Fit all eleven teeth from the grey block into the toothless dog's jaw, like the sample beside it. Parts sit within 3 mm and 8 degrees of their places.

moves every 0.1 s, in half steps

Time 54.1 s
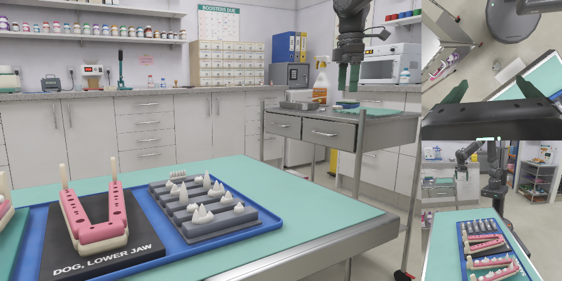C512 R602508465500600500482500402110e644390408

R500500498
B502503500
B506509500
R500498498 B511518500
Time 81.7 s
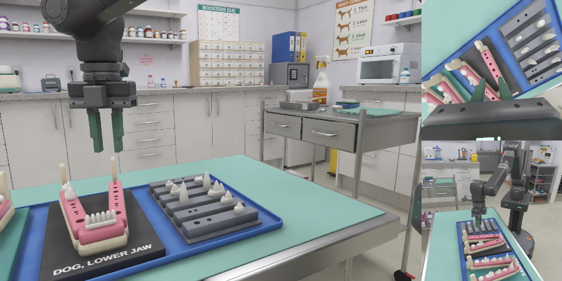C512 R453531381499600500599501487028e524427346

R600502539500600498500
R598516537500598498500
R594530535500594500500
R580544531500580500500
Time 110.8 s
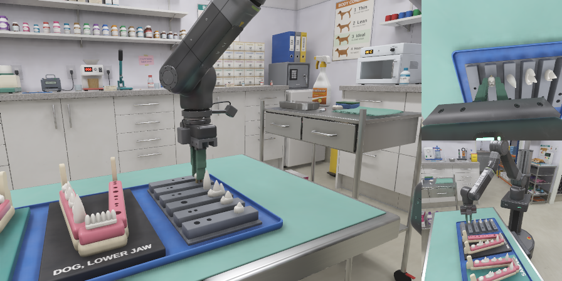C512 R491554410500600500546500411016e535426367

R484408492500484500500
R464400482500466500500
R444406474500448500500
R422422465500428500500
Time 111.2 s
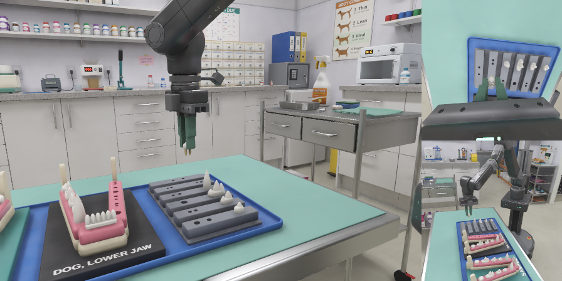C512 R484534407500600500566500425016e539418360

R408442461500412500500
R398470457500404500500
R396496455500402500500
R404522457500408502500
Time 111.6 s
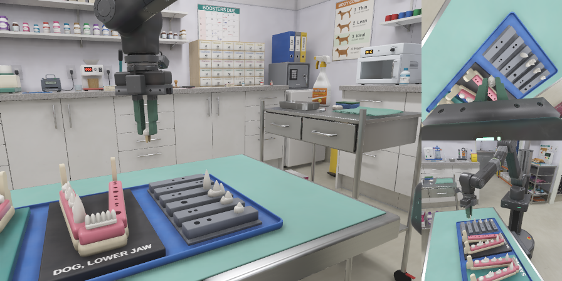C512 R462527398501600500599499485016e531424355

R418542463500420502500
R440560474500440502500
R462568482500462502500
R482556490500480502500
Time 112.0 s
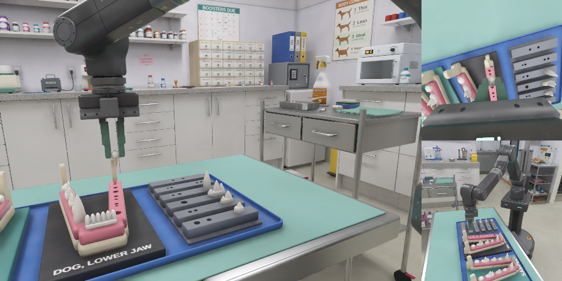C512 R448539392500600500595500531016e520436353

R496538498
R502522500500500500500
R502512500
R502506500
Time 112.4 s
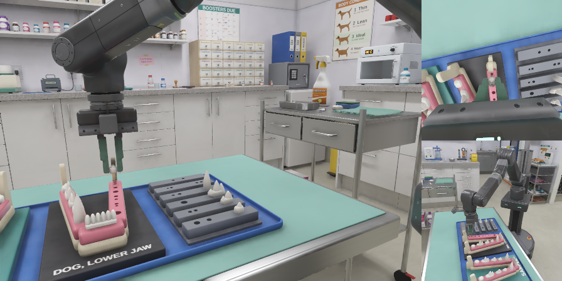C512 R447545392500600500594500534016e518440353

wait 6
R502498500
hold
hold
hold
R502500498
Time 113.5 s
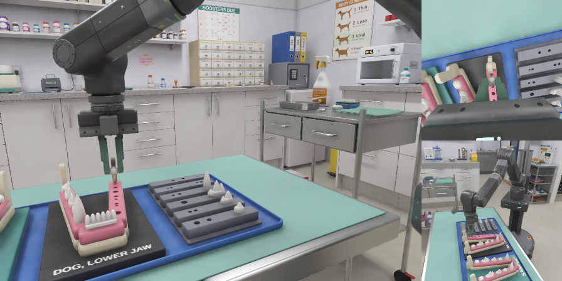C512 R447546392500600500594500534016e518440353

R502504498
R502508500
R502510500
R502510500
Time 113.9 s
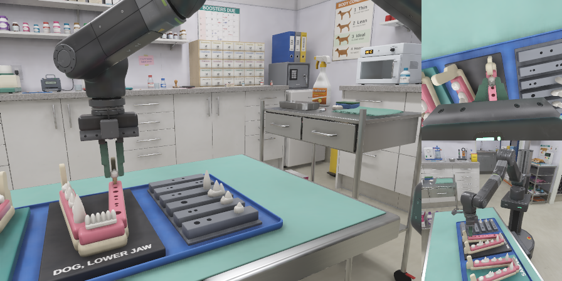C512 R448548392500600500594500534016e517441353

R500510498
R500510498
R502508500
R502508500
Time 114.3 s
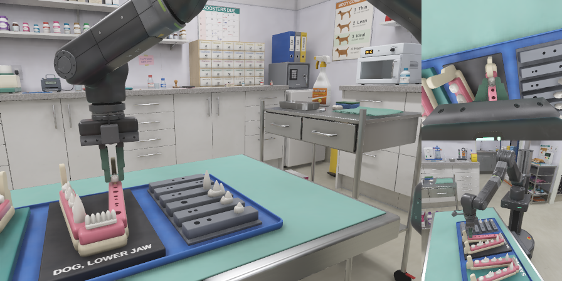C512 R447550392500600500594500534016e516442354

R502506500
R500504498500500500512
hold
hold
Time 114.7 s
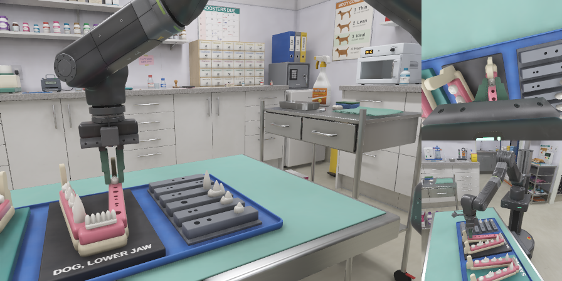C512 R447551392500600500594500534023e516443354

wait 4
R502498500
hold
hold
R502480498
R508462498500504500500
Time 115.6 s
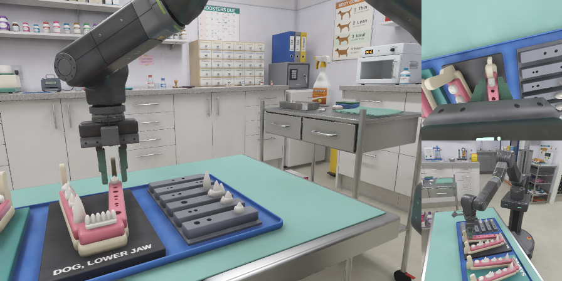C512 R447550392500600500594500534028e516442354

R530462498500522500500
R558474498500542500500
R592484497500568500500
R618490495500590500500
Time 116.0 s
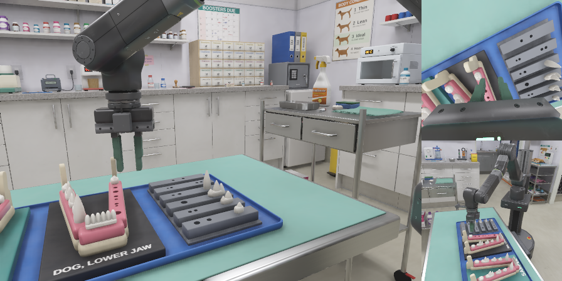C512 R459544392500600500600500503028e524431353

R634494495500602500500
R638498495500604500500
R632502495500600500500
R618506495500590498500
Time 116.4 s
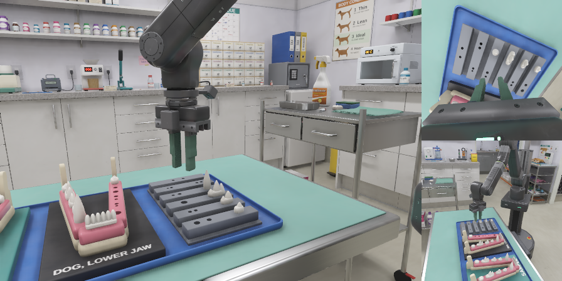C512 R485544391499600500580501440028e538416353

R584510497500564498500
R548510496500538498500
R526508498500520498500
R514504500500510500500
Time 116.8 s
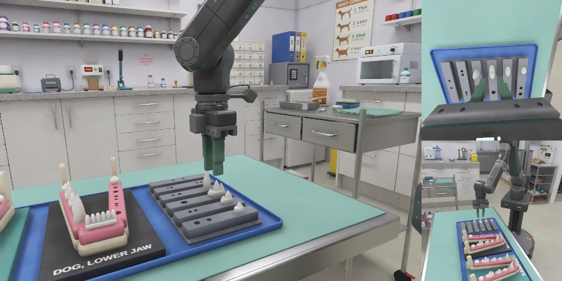C512 R501546390500600500547500412028e542413354

R508500498500504500500
R504498498500502500500
hold
hold
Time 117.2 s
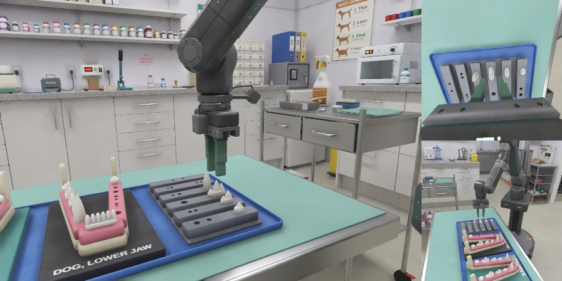C512 R502546390500600500545500411028e543413354

R500516500
R500534500
R500544500
R502544498
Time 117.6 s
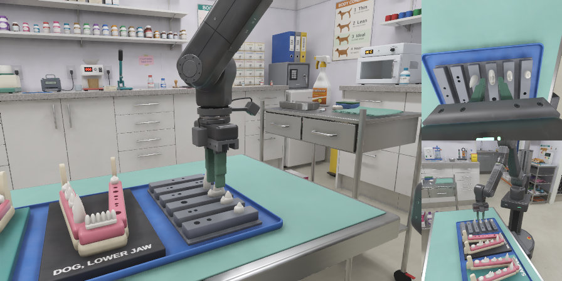C512 R502554390500600500545500411028e539416356

R502534498
R502522498
R502510498
hold
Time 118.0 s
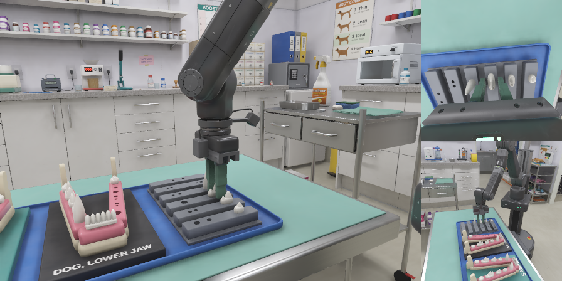C512 R502558390500600500545500411028e536420357

hold
R502498500500500500472
hold
hold
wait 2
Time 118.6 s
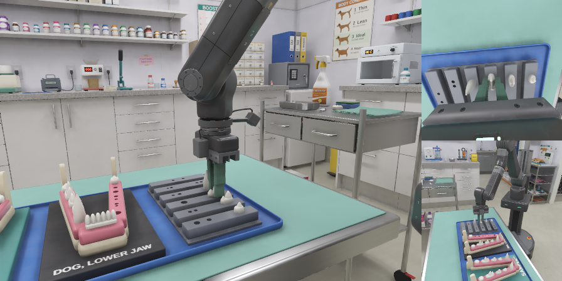C512 R502558390500600500545500411015e536420358

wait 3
R500478498
R500458498
R494450498500506500500
R482454496500518500500
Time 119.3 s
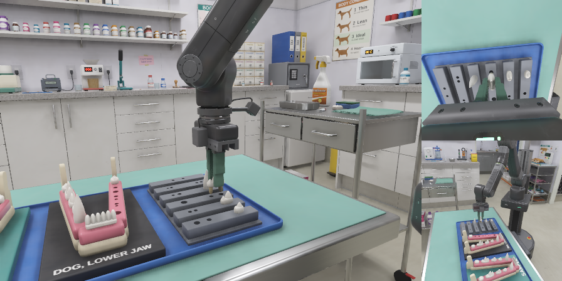C512 R501551390500600500544500410015e539416356

R456460492500544500500
R428466488500570500500
R404476483500590500500
R392484481500604500500
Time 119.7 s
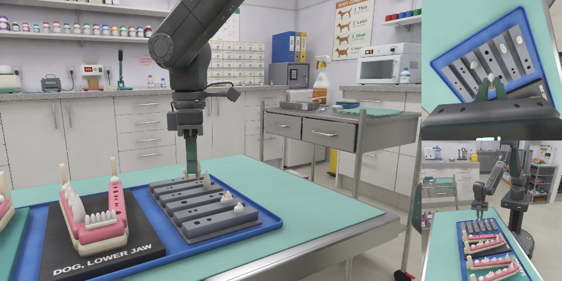C512 R489545388500600500506500400015e537417352

R388490481500610500500
R390494481500610502500
R396500483500604502500
R406504483500592502500
